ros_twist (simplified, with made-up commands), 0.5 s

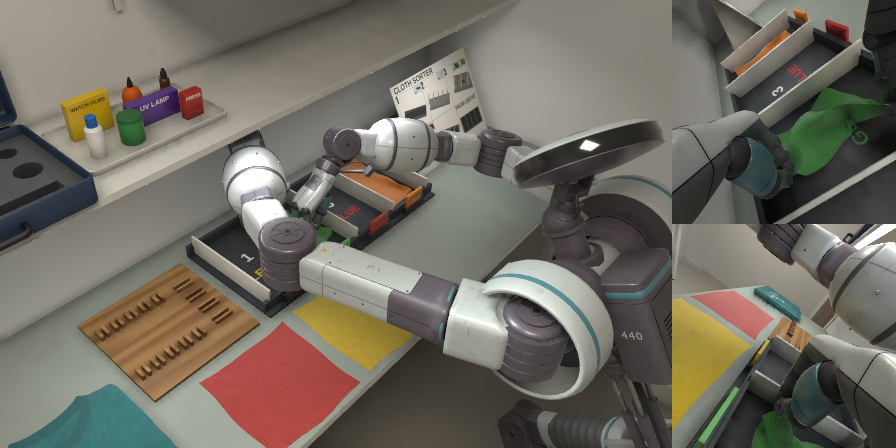R 752 101 89, 1 15 -99, -3 99 15, 0, tips 20 45 152, 26 58 153, 7 59 154. L 931 87 38, 3 30 -95, -3 95 30, 0, tips 22 -51 153, 31 -67 155, 6 -62 153. Base. Camera -143 965 1131, 53 -57 -63, -72 -69 2

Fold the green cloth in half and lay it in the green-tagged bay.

right_twist: {linear: {x: -0.001, y: 0.012, z: -0.012}, angular: {x: 0.00, y: 0.01, z: 0.00}}
right_gripper: {position: 0.000}
right_thumb: {thumb_x: 0.000, thumb_y: 0.000, thumb_z: 0.000}
right_index: {index_x: 0.000, index_y: 0.000, index_z: 0.000}
right_middle: {middle_x: 0.000, middle_y: 0.000, middle_z: 0.000}
left_twist: {linear: {x: -0.001, y: 0.013, z: -0.007}, angular: {x: 0.03, y: 0.00, z: 0.00}}
left_gripper: {position: 0.000}
left_thumb: {thumb_x: 0.000, thumb_y: 0.000, thumb_z: 0.000}
left_index: {index_x: 0.000, index_y: 0.000, index_z: 0.000}
left_middle: {middle_x: 0.000, middle_y: 0.000, middle_z: 0.000}
cmd_vel: {linear: {x: 0.000, y: 0.000}, angular: {z: 0.000}}
